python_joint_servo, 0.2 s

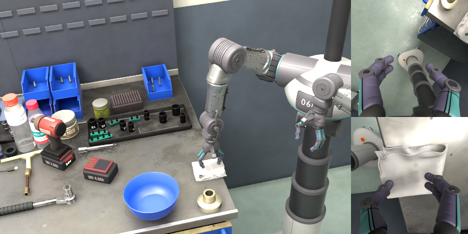R joints 128 11 -13 119 -160 6 -169, 274 -270 33, 2 -3 -100, 68 -73 4, 44, tips 0 -29 96, 8 26 97, -8 27 96. L joints 100 26 107 125 96 97 -10, 259 29 232, 23 -13 -97, -35 -94 5, 45, tips 0 29 96, 8 -27 97, -8 -28 97. Torso joints 416. Camera 1176 256 985, -66 -48 -58, -55 83 -7
right.servo_j([2.227, 0.196, -0.223, 2.082, -2.794, 0.106, -2.956])
right.gripper.move(0.044)
right.move_thumb(0.000, -0.029, 0.096)
right.move_index(0.008, 0.026, 0.097)
right.move_middle(-0.008, 0.027, 0.096)
left.servo_j([1.750, 0.457, 1.860, 2.176, 1.667, 1.684, -0.183])
left.gripper.move(0.045)
left.move_thumb(0.000, 0.029, 0.096)
left.move_index(0.008, -0.027, 0.097)
left.move_middle(-0.008, -0.028, 0.097)
torso.move(0.416)

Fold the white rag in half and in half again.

right.servo_j([2.245, 0.115, -0.150, 2.195, -2.751, -0.062, -2.911])
right.gripper.move(0.035)
right.move_thumb(0.000, -0.024, 0.096)
right.move_index(0.008, 0.021, 0.097)
right.move_middle(-0.008, 0.022, 0.096)
left.move_middle(-0.008, -0.029, 0.097)
